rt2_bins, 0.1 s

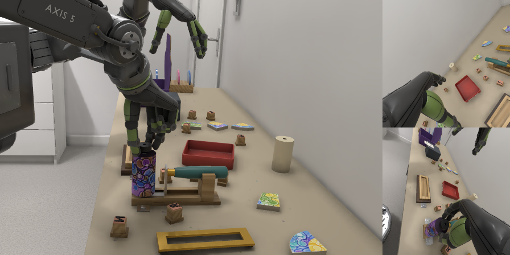R 424 -23 117, -1 -1 -100, 31 95 -1, 34, tips 15 22 125, 24 71 125, 7 71 125, -10 41 65, -21 39 59. L 414 252 262, 0 0 -100, -100 0 0, 96, tips 15 12 123, 21 -106 124, 4 -106 125, -13 -107 122, -28 -104 102. Base. Camera 615 -640 358, -16 94 -30, 98 19 6

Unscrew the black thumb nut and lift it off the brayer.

0 128 128 128 129 128 98 164 128 128 128 128 128 128 128 128 128 128 128 128 128 128 128 128 128 128 128 128 128 0 128 128 128 128 128 128 128 128 128 128 128 128 128 128 128 128 128 128
